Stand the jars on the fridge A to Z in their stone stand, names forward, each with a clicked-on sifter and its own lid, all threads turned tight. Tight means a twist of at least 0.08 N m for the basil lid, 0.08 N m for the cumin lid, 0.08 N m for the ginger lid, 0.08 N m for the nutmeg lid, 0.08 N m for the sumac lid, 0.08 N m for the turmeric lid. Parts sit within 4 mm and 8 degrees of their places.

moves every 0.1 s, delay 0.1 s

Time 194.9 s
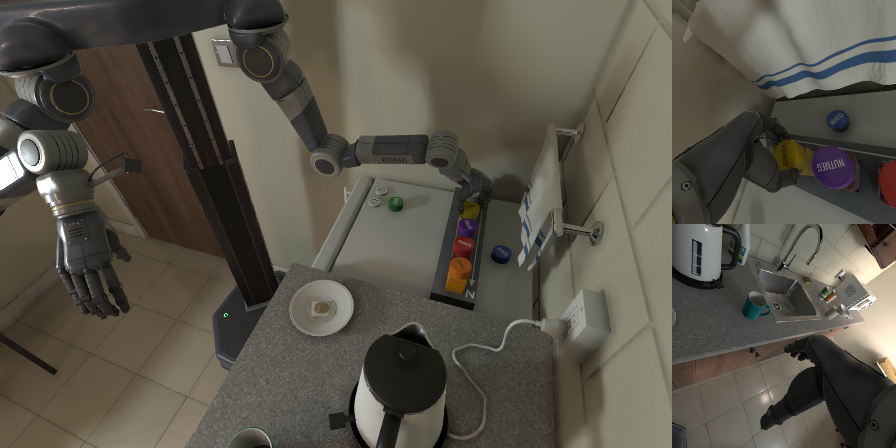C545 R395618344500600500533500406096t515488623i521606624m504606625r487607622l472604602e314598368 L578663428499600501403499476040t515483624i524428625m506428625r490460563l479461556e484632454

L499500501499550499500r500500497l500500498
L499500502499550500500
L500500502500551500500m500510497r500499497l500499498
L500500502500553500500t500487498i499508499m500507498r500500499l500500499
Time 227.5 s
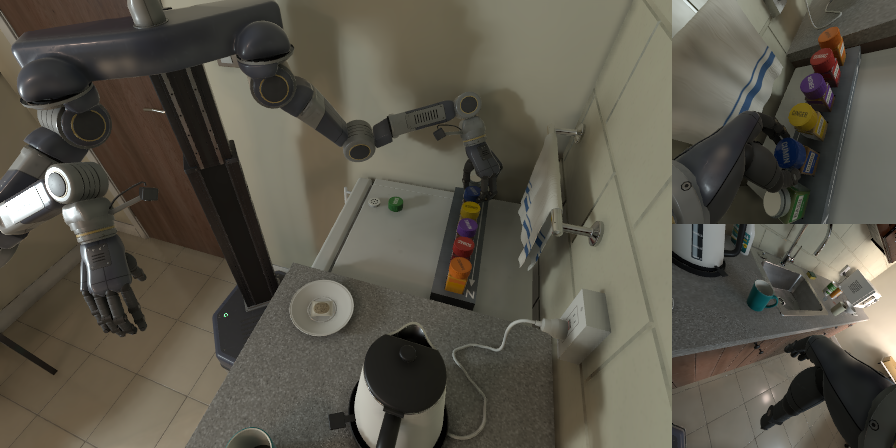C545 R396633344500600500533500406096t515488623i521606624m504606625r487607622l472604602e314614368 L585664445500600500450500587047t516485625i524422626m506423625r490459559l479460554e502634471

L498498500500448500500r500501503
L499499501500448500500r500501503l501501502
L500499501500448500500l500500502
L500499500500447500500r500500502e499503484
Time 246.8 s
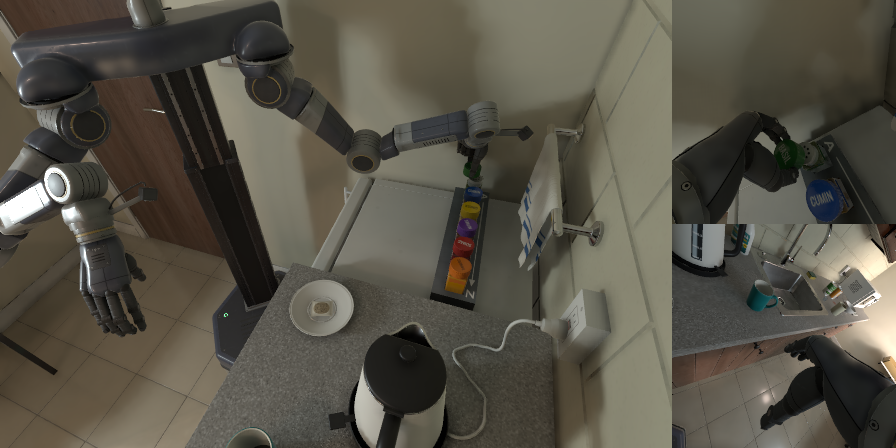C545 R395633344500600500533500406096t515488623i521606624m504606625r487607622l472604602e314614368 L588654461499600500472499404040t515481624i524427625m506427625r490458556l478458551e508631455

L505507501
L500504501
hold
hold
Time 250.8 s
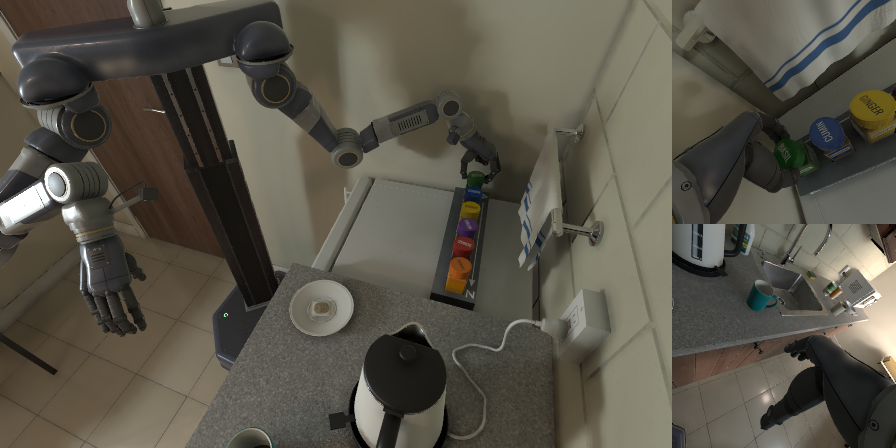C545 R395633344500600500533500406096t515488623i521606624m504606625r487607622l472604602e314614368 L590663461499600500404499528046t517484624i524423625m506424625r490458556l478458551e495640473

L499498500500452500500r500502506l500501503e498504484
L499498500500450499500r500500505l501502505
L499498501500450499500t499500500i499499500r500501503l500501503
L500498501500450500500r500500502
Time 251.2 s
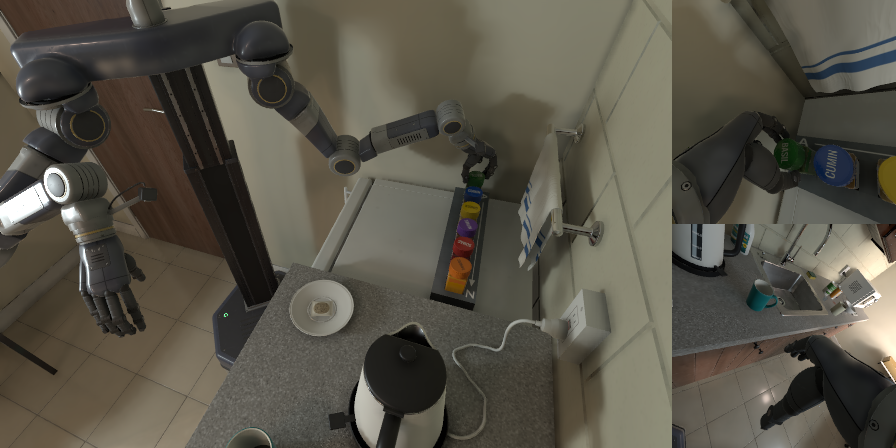C545 R395633343500600500533500406096t515488623i521606624m504606625r487607622l472604602e314614368 L590663461500600499409500460051t516487624i524421625m506419625r490459561l478460555e494641466

L500498501501450500500i500499500r500500502l500500502e527482481
L500499501501450500500t500495500i500504500m500504500r500500504l501501504
L499499501500451500500i500505500m500505500r500501503
L499498500500454500500t500499500i500505500m500505500
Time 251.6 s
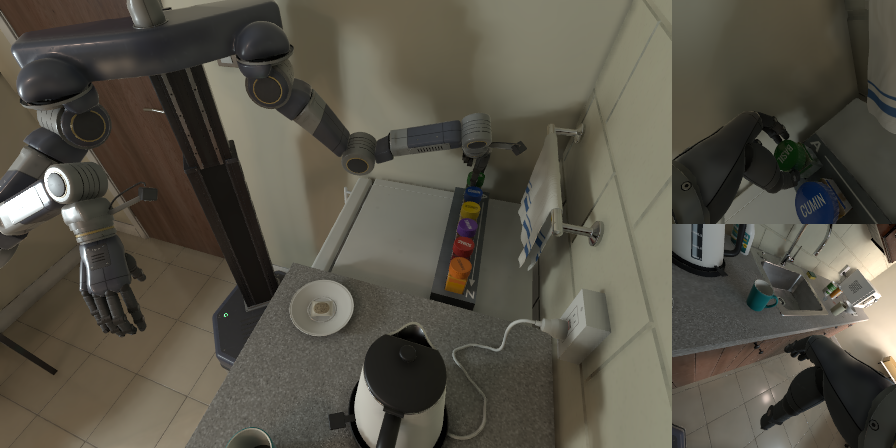C545 R395633344500600500533500406096t515488623i521606624m504606625r487607622l472604602e314614368 L591663461500600500460500408048t515485624i524422625m506421625r490459565l479461559e504635457

L499498500500470500500t500502500i500505500m500505500
L499498500500491500500t500502500i500505500m500505500
L498500502500517500500i500505500m500505500
L498500501500538500500t500498500i501500500m500501500
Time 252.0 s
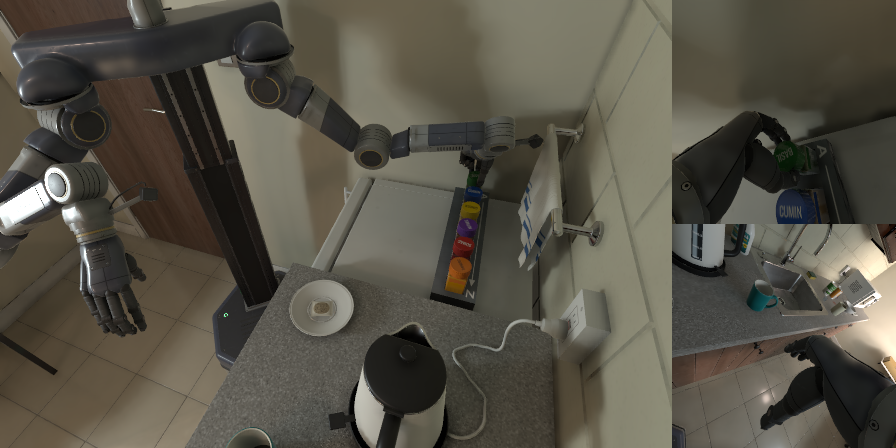C545 R395633344500600500533500406096t515488623i521606624m504606625r487607622l472604602e314614368 L591662461500600500491500400043t515486624i524428625m506427625r490460566l479461560e513625451

L498500501500548500500t500490499i500502499m500502499r500500499l500499499e469531524
L498500500500550500500t500483498i499505499m500505498r500500497l500500497
L498500500500550500500t500480496i498509498m500508497l501500497
L499500501500549500500m500509497r500500497l501499497
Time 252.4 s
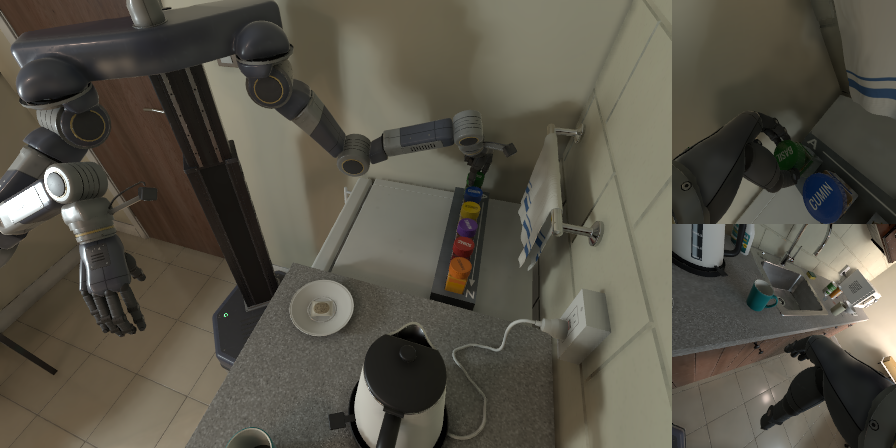C545 R395633344500600500533500406096t515488623i521606624m504606625r487607622l472604602e314614368 L590663461499600500429500430041t516483624i524427625m506427625r490460564l479461558e501637460

L499500501500549500500t500481497i499512498m500511497r500500497l501499497
L499500501499550499500t500486498i499509499m500508498r500500498l500500499e489504521
L499500501499550500500t500495500i500503500m500503500r500500501l500501501
L498500502499546500500t500501500i500499500m500499500
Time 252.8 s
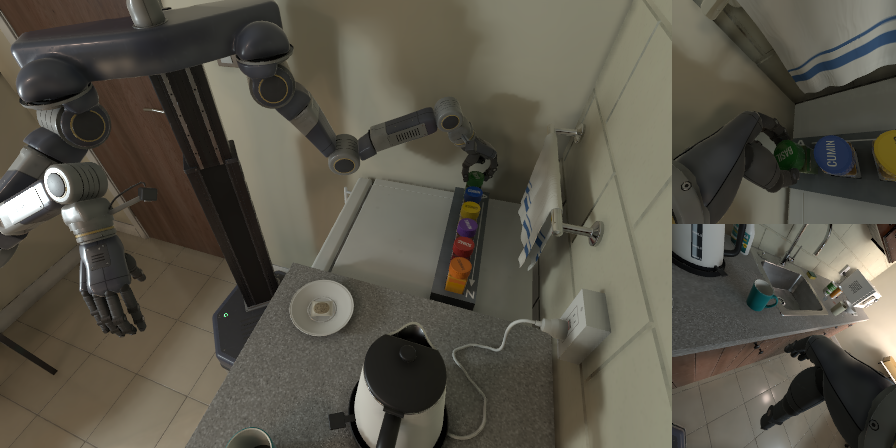C545 R395633344500600500533500406096t515488623i521606624m504606625r487607622l472604602e314614368 L590663461500600500400500497040t515483624i524428625m507428625r491460561l479461555e494642468

L499500502499530500500t500502500i500497500m500497500
L499499501499510500500t500503500i500496500m500496500r500500501
L499499501500483500500t500504500i500496500m500496500
L498499500500461500500t500502500m500497500
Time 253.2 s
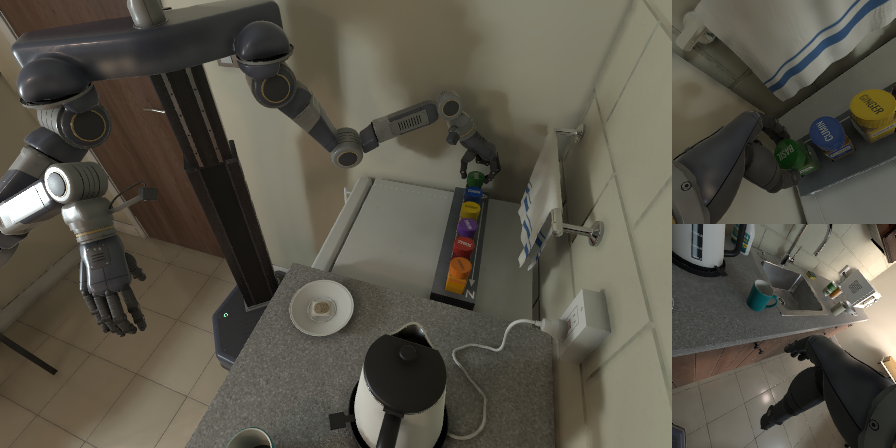C545 R395633344500600500533500406096t515488623i521606624m504606625r487607622l472604602e314614368 L591663461500600500404500528047t516486625i524423626m507424625r491460563l479461556e495639473

L498499500500452500500
L499498500500450500500t500499500i500498500m500498500r500500501l500500501e506499484
L500498501500450500500m500498500
L500499501500450500500r500500502l500500502
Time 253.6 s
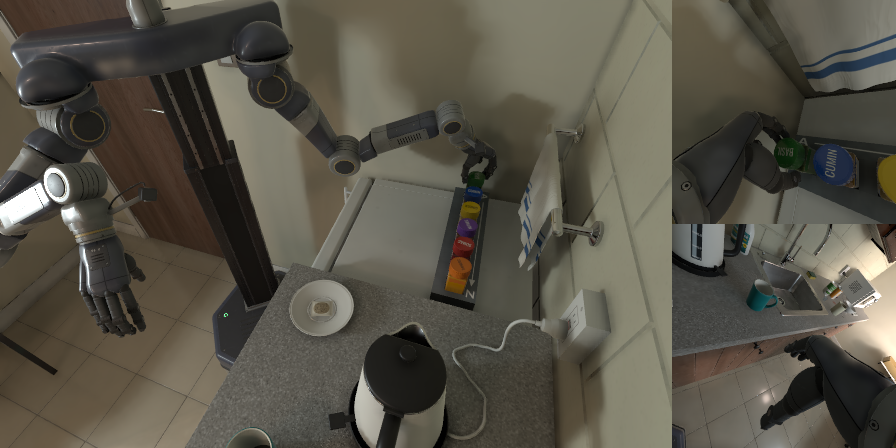C545 R395633343500600500533500406096t515488623i521606624m504606625r487607622l472604602e314614368 L590663461499600500408499460051t516487625i524421626m507421625r491460564l479461557e494641466

L500499501500450500500
L500499501501450500500t499495500i500505500m500504500r499500502l500500502
L499499500501449500500m500505500
L499498500500451500500t500495500i500506500m500505500
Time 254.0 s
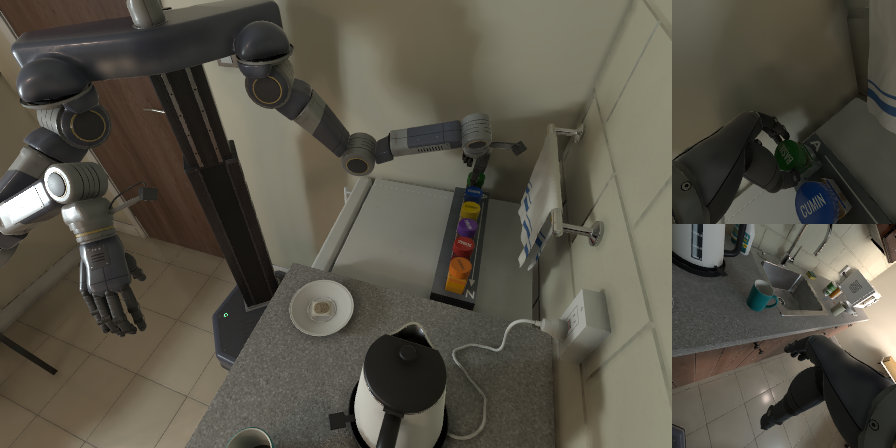C545 R395633344500600500533500406096t515488623i521606624m504606625r487607622l472604602e314614368 L590663461500600500460499408047t515485625i524423626m507422625r490460566l479461559e504635457

L499497500500469500500t500501500i500506500m500505500
Li500501500m500505500
L498499501t501495499i499502499m500501499
L498499501500500500500t502486498i499504499m500502499r500499498l500499498
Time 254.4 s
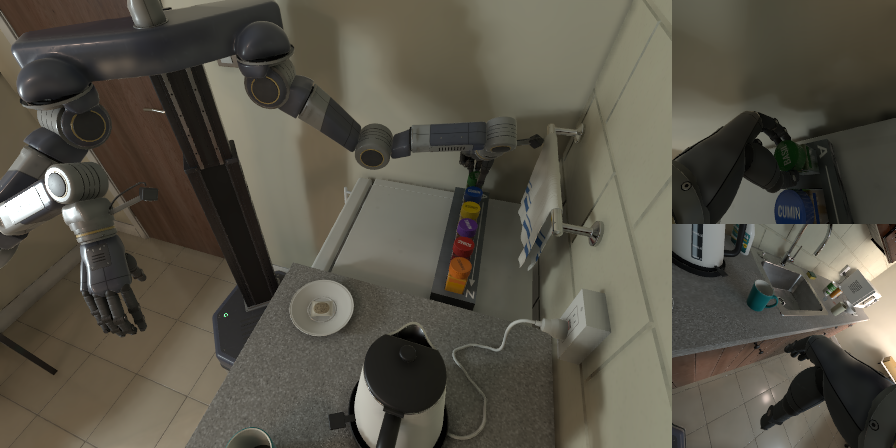C545 R395633344500600500533500406096t515488623i521606624m504606625r487607622l472604602e314614368 L591663461500600500497500400044t514486625i524427626m507427626r490460566l479461560e514624450

Lt502479496i499508498m499506498r500500497l501500497
Lt502480496i499510498m499508497l501499497
L499499500500504500500i499511498m500509498r500500497l501499497
L499499501500521499500r500500497e486518513
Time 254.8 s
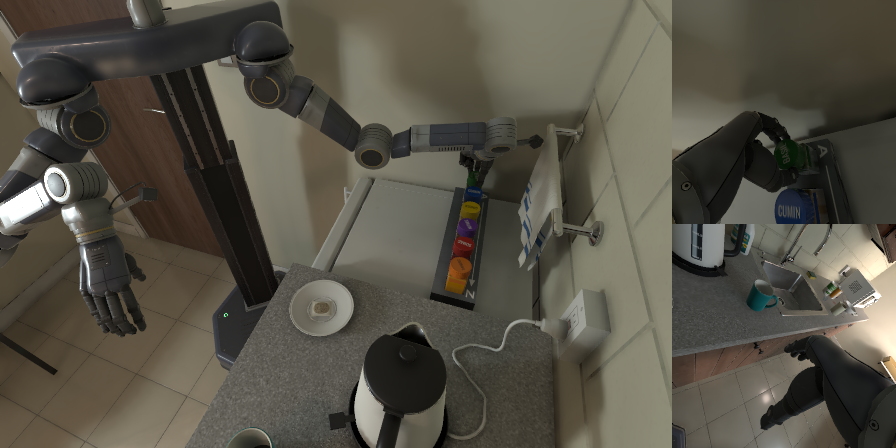C545 R395633344500600500533500406096t515488623i521606624m504606625r487607622l472604602e314614368 L590663461500600500496500400040t515481624i524426625m506426625r490460563l479460557e514624450

L499500502500539499500r500500497l500500498
L498500501500548500500r500499497l500500498
L498500501500549500500
L499500500500549500500t501481496r500499497l500499498
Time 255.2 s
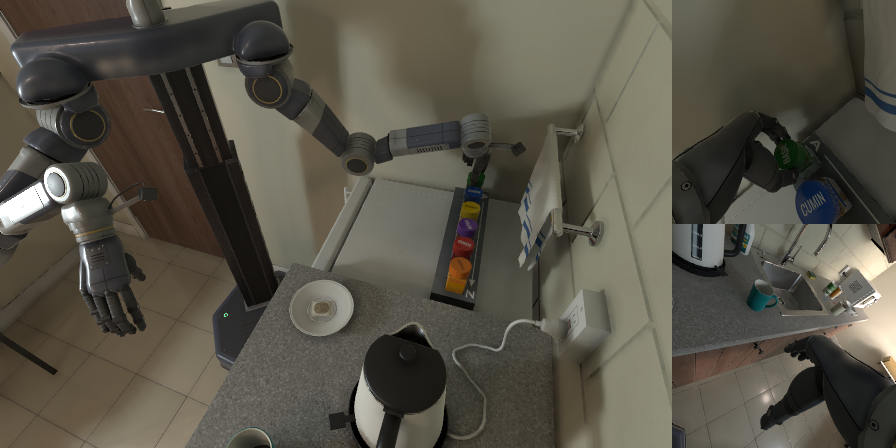C545 R395633344500600500533500406096t515488623i521606624m504606625r487607622l472604602e314614368 L590663461500600500443500418040t515482624i524427625m506427625r490460559l479460554e504635457

L499500500500549500500e477515521
L499500501500550500500
L499500501500550500500t501486498i499508499m500506498r500499499l500500499
L499500501500549500500t500495500i500503500m500502500r500499500l501500500
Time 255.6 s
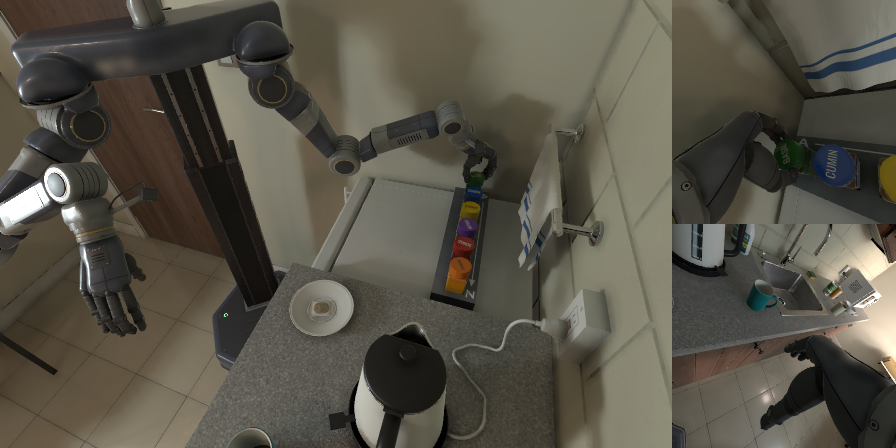C545 R395633344500600500533500406096t515488623i521606624m504606625r487607622l472604602e314614368 L590663461500600500402500479040t515482624i524427625m506427625r490459557l478459552e494641466

L499500501500546500500t500501500i500499500m500499500r500500501l500500501
L498499501499531500500t500502500i500498500m500498500l500500501
L498499501499510500500t500503500i500497500m500497500
L499499501500483501500t500504500i500496500m500496500
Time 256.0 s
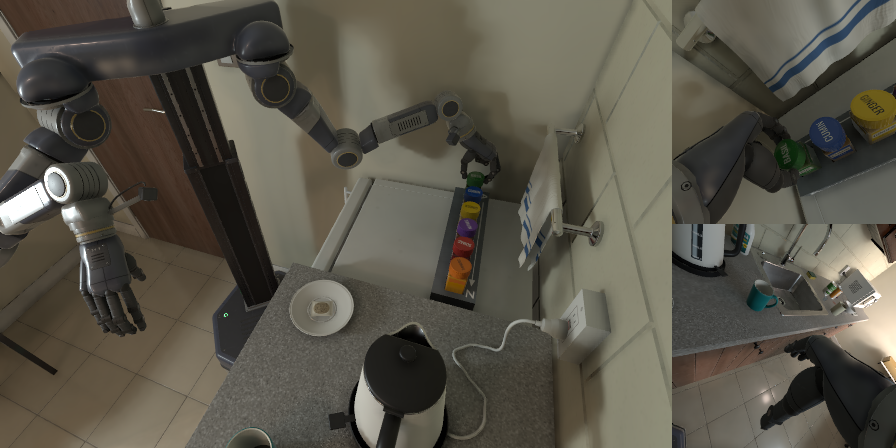C545 R395633344500600500533500406096t515488623i521606624m504606625r487607622l472604602e314614368 L591663461500600500405500532044t515484624i524424626m506424625r490459558l478459553e495640472

L498499500500461501500t500503500i499495500m500495500r500501503l500500502e495507488
L498499499500452500500i499497500m500497500r500501504
L499499500500450499500l501502503
L500499501500450500500r500500502l501502503
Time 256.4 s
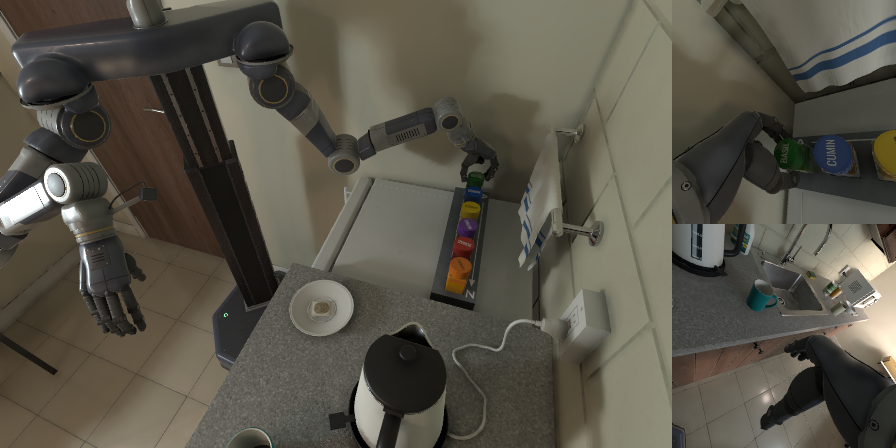C545 R395633344500600500533500406096t515488623i521606624m504606625r487607622l472604602e314614368 L590663461500600499403499478052t514487624i524420626m507420626r490460561l478459555e493642468

L500499501501450500500t501500500r500500502l500500503
L500499501501450500500r500500502l500500503e526482481
L499498501501450500500t500495500i500504500m500505500r500500503
L499498501500450500500i500505500l501501502
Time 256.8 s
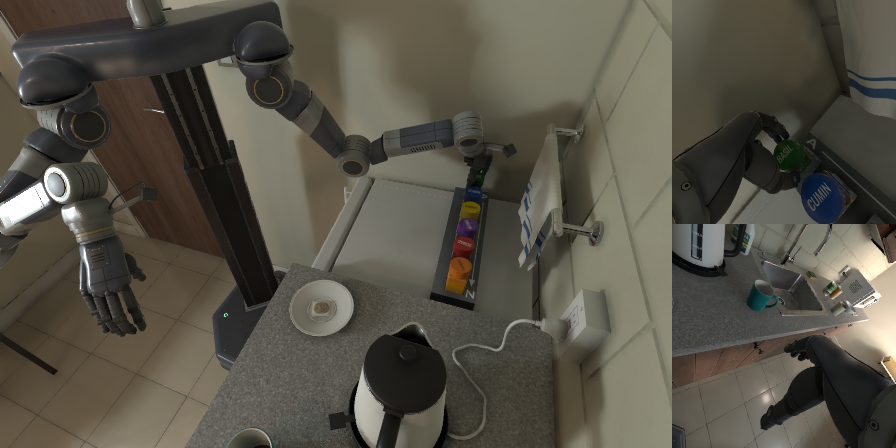C545 R395633344500600500533500406096t515488623i521606624m504606625r487607622l472604602e314614368 L591663461500600499444500417052t515487624i523420626m507420626r490460564l478461558e501638459

L499498500500454500500t500495500i500505500m500505500
L498498500501470500500t500501500i500506500m500506500
L498499501500490500500i500506500
L499500501500517500500t501496499i500502499m500501499
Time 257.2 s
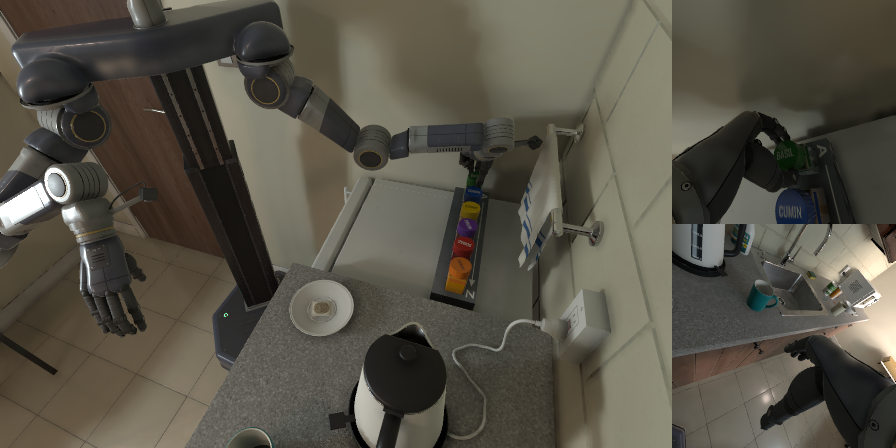C545 R395633343500600500533500406096t515488623i521606624m504606625r487607622l472604602e314614368 L590663461500600500495500400043t514485624i524427626m506427626r490460566l479461560e513626451

L499500501500539500500t502486498i500502499m500502498r500500498l500499498
L498500501500548500500t501479497i499505499m500505498r500500497l501500497e468532525
L498500500500549500500t501480497i499509499m500508498r500500497l501500497
L499500501500550500500i499511498m499509498r500500497l501500497
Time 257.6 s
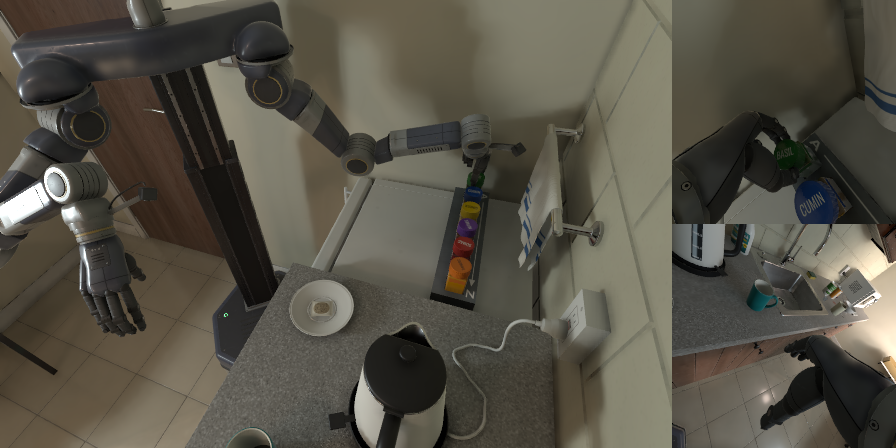C545 R395633344500600500533500406096t515488623i521606624m504606625r487607622l472604602e314614368 L590663461500600500443500418040t516481624i524426626m507426625r490460563l479461558e504635457

L499500501500550500500t500482497m499510498r500500497
L499500501500549500500t500482496r500500497l500500498
L499500501499549500500t500486497i499508498m500507498e489503521
L499500501499550500500t500495499i500502499m500502499r500500501l500500501
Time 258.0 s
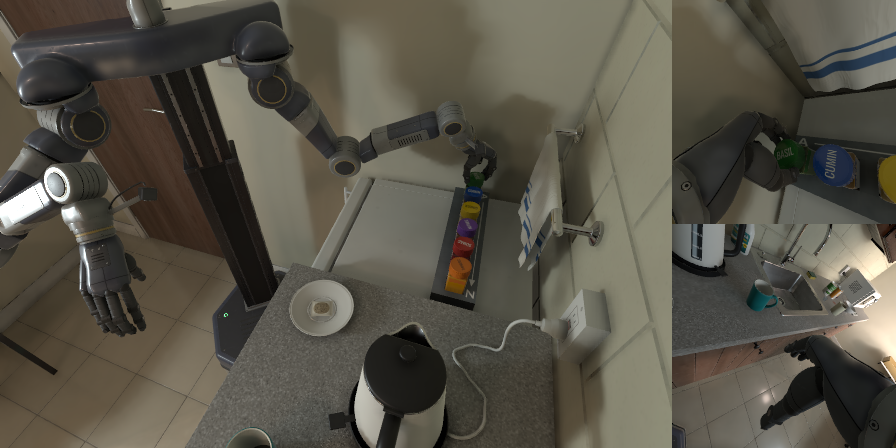C545 R395633344500600500533500406096t515488623i521606624m504606625r487607622l472604602e314614368 L590663461499600501402499478039t516481624i524427625m506427625r490460560l479461555e494642465

L499500502499547499500t500501500i500499500m500499500
L499499502499531499500t500502500i500498500m500498500
L499499502499510500500t500503500i500497500m500497500
L499499501499483501500t500504500i500496500m500496500
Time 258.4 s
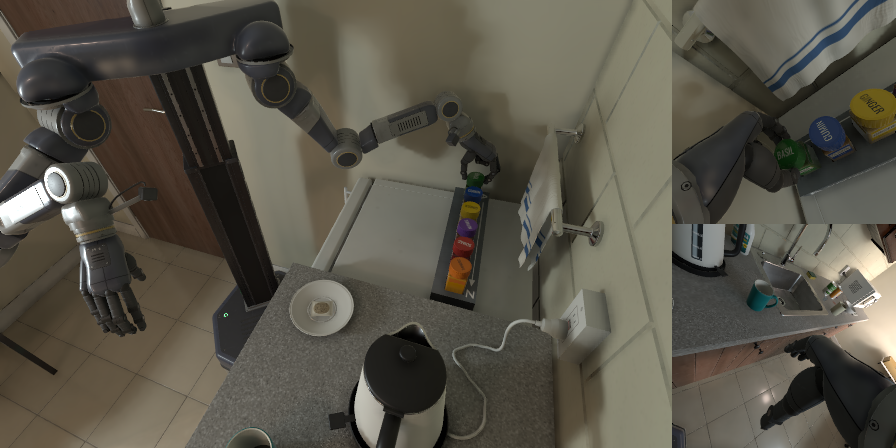C545 R395633344500600500533500406096t515488623i521606624m504606625r487607622l472604602e314614368 L591663461500600500405500532044t516484624i524424625m506425625r491460561l479461556e495640473

L498499500500461500500t499503500i500495500m500495500r500500502l500500502
L498498500500452500500
L499498500500450500500i500499500r500500502
L500499500500450500500r500500502l500500502e514494484
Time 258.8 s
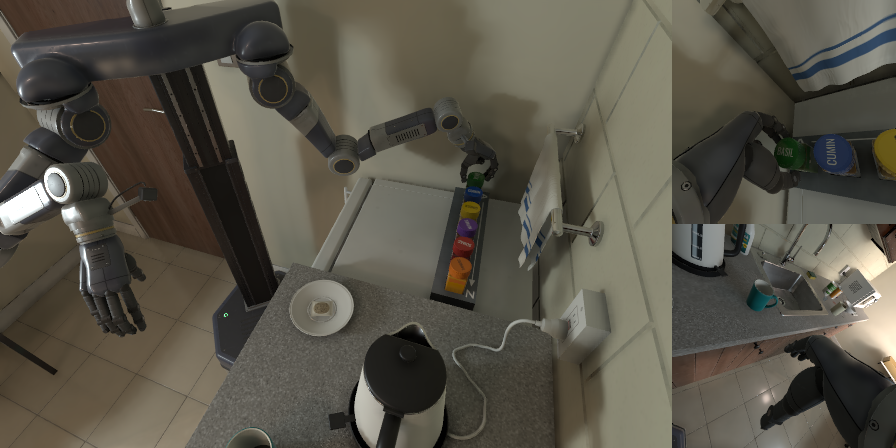C545 R395633344500600500533500406096t515488623i521606624m504606625r487607622l472604602e314614368 L590663461499600499403499478052t515487624i524419625m506420625r491460563l479461557e493642467

L500499501501450500500
L500499502501450500500r500500502
L500499500500450500500t500495500i500504500m501504500
L499499500500449500500i500505500m501505500
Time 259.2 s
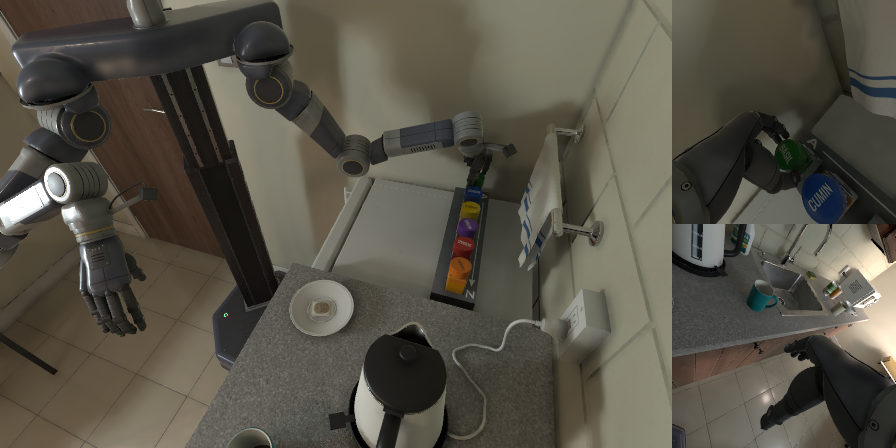C545 R395633344500600500533500406096t515488623i521606624m504606625r487607622l472604602e314614368 L590663461500600499444499417052t515487624i524420625m506420625r491460565l479461559e501638459

L499498500501451500500t500495500i500505500m500505500
L499498500501469500500t500501500i500505500m500505500
Li500505500m500505500
Lt500499500i499500500m500501500
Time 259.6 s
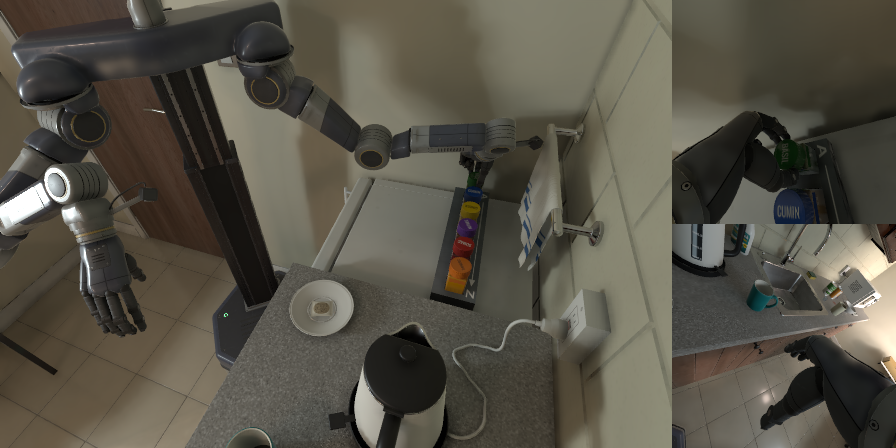C545 R395633343500600500533500406096t515488623i521606624m504606625r487607622l472604602e314614368 L591663461500600500497500400043t515485624i524426625m506426625r491460566l479461559e513625450

L498498501t501489499i499501500m500501499r499499499l500500499
Lt502481497i499504499m500504498r500500497l500500497
Lt502480496i499509498m500507497r500500497l501500497
L499500501500514500500i499510498m499509498r500500497
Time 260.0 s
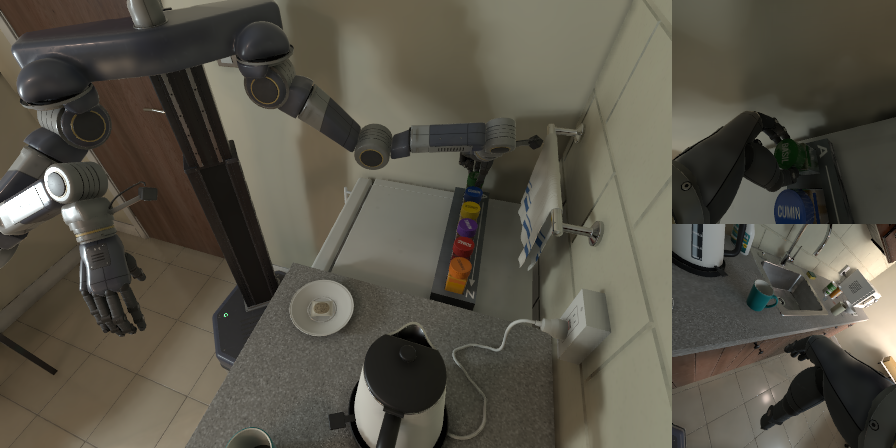C545 R395633344500600500533500406096t515488623i521606624m504606625r487607622l472604602e314614368 L590663461500600500496500400040t515481624i524425625m507426625r490460564l479461557e513625450

L499500501500534500500t501482497i499512498m499510498r500500497l501499498e476528519
L498500501499547500500t501482496r500500497l500500498
L498500501499550500500r500500497l500500498
L499500501500549499500t501481496i499510498r500500497l500500498
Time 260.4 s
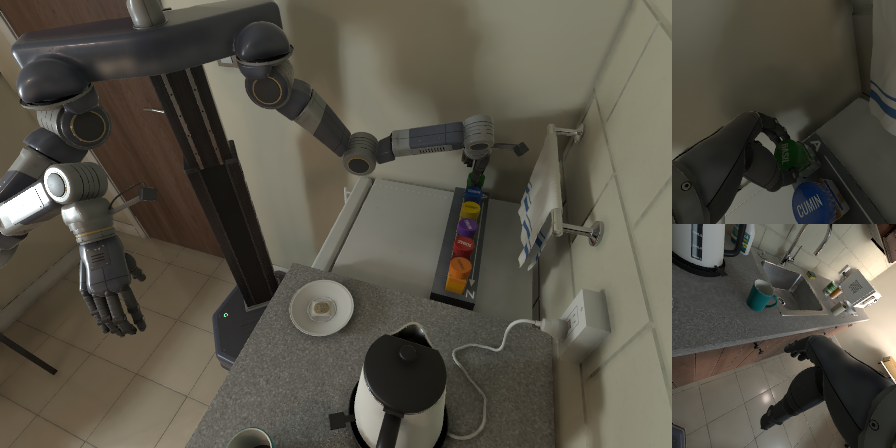C545 R395633344500600500533500406096t515488623i521606624m504606625r487607622l472604602e314614368 L590663461499600500447499415040t515482624i524426625m506427625r490460560l479460555e505634456

L499500500500549499500
L499500500500550500500r500499498l500499498e481510521
L499500501500550500500t501482496i499509498m500507498
L499500501500549500500t500492499i500504499m500503499l501500500
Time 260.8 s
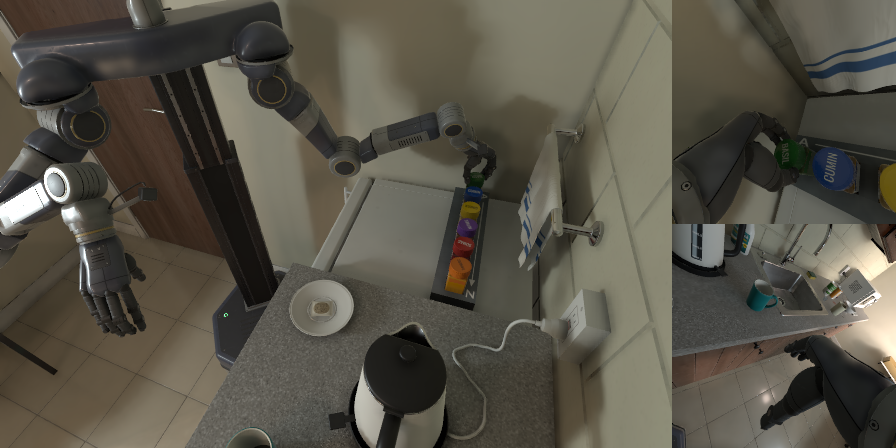C545 R395633344500600500533500406096t515488623i521606624m504606625r487607622l472604602e314614368 L590663461500600500404500473040t515482624i524426625m506427625r491460558l479460552e494642465

L498500501500549500500t500501500i500499500m500499500r500501501l500501501
L499500501500536500500t500502500i500499500m500499500
L499499501499517500500t500503500i500498500m500498500
L498499501499491501500t500504500i500497500m500496500
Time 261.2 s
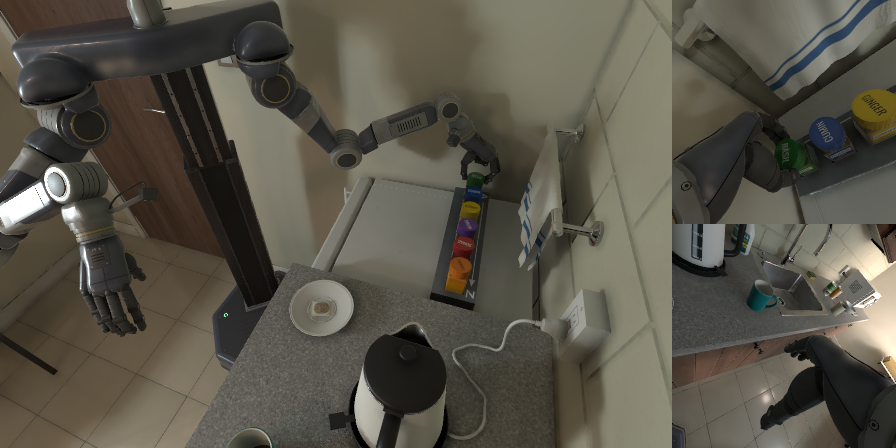C545 R395633344500600500533500406096t515488623i521606624m504606625r487607622l472604602e314614368 L591663461501600500405500531044t515484624i524425625m506426625r491460558l478460553e494640472

L498499501500467501500t500504500i500496500m500495500r500500502l500500502
L498499500500455500500t500502500m500496500l500500503
L499499500500452500500i500498500r500500505e502502484
L500499500500451500500r500500503
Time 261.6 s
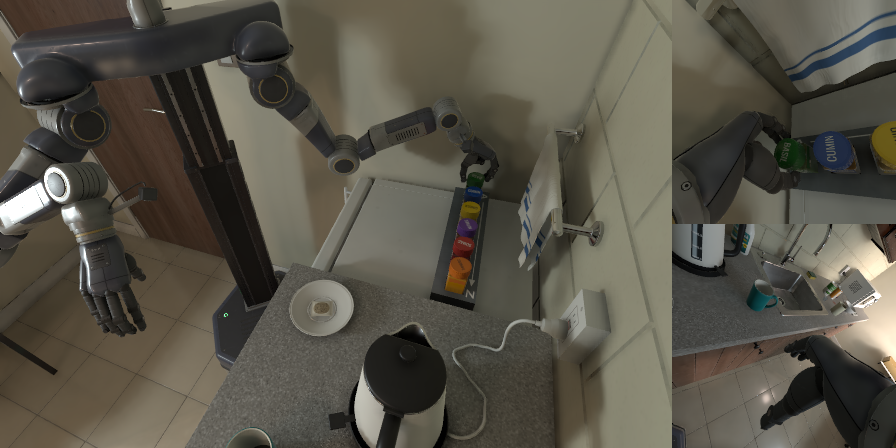C545 R395633344500600500533500406096t515488623i521606624m504606625r487607622l472604602e314614368 L590664461500600499401499484052t515487624i524421625m506420625r491461560l478461555e493642468

L500499501501451500500r500500502l500500502
L500499501501451500500r500500502
L499498501501451500500t500498500i500501500m501502500r499499503l501500503e528479481
L499498501501450500500t500495500i500505500m501505500
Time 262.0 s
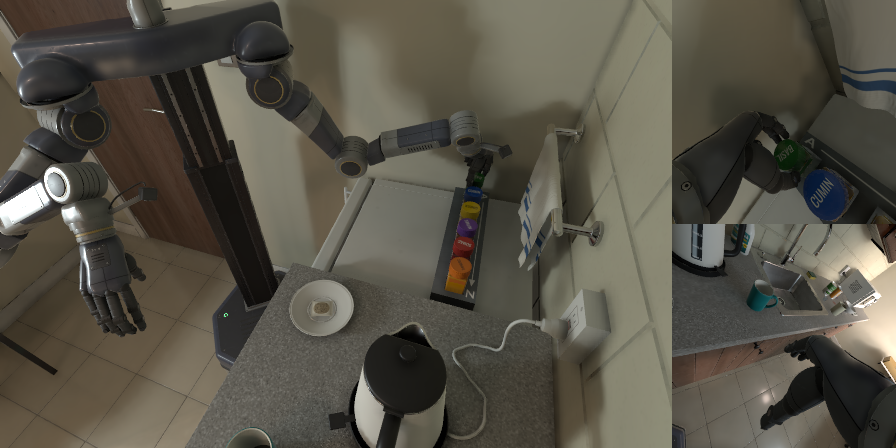C545 R395633344500600500533500406096t515488623i521606624m504606625r487607622l472604602e314614368 L590664461500600499437499422052t515487624i524420625m506420625r491461564l478461557e499639460

L499498501500450500500t500495500m500505500
L499498500500464500500t500499500i500505500m500505500
L499498500500484500500t500501500i500505500m500505500
L498499501i500505500m500505500
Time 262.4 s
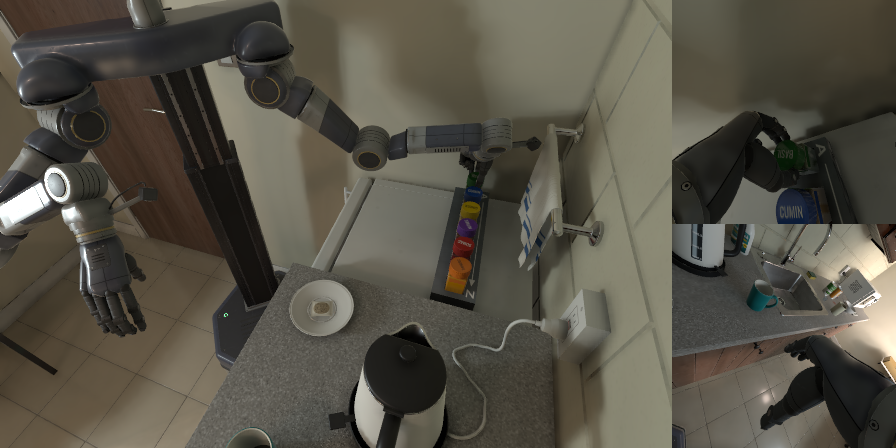C545 R395633343500600500533500406096t515488623i521606624m504606625r487607622l472604602e314614368 L591663461500600500492500400044t515485624i524426625m506426625r490460566l479461559e512626451

Li500505500m500500499
Lt500496500i500501500m500501500
L499499500500505500500t501488499i499502500m500504499r500500499l500500499
L500500500500522500500t501482497i499506498m500508498r500500497l500500497
